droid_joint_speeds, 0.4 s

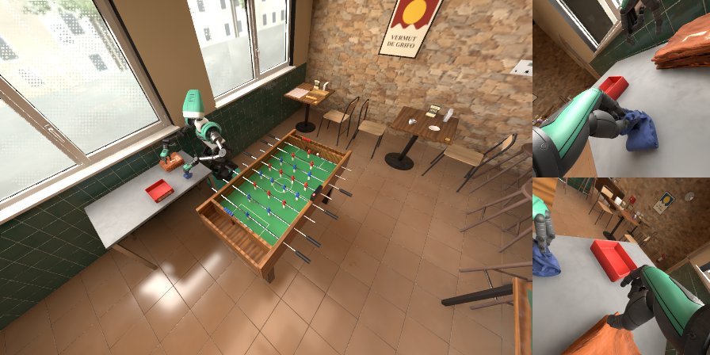R joints 42 31 -40 110 42 -66 10, 530 -34 154, 16 13 -98, 75 63 21, 41, tips 15 8 125, 15 85 126, 6 44 75, -10 40 66, -21 39 59. L joints 23 75 -50 132 4 -34 66, 439 174 75, 33 -16 -93, -86 36 -36, 0, tips 18 -41 124, 22 -56 127, 3 -49 126, -13 -47 122, -27 -49 110. Torso joints 260. Base. Camera 635 1816 1436, -41 -53 -74, -74 67 -6

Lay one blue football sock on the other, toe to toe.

[0.00, 0.00, 0.00, 0.00, 0.00, 0.00, 0.00, 0.57, 0.000, 0.000, 0.000, 0.000, 0.000, 0.000, 0.000, 0.000, 0.000, 0.000, 0.000, 0.000, 0.000, 0.000, 0.000, -0.27, 0.00, 0.07, 0.05, -0.49, -0.06, 0.35, 1.00, 0.000, 0.000, 0.000, 0.000, 0.000, 0.000, 0.000, 0.000, 0.000, 0.000, 0.000, 0.000, 0.000, 0.000, 0.000, 0.000, 0.000, 0.000, 0.000]
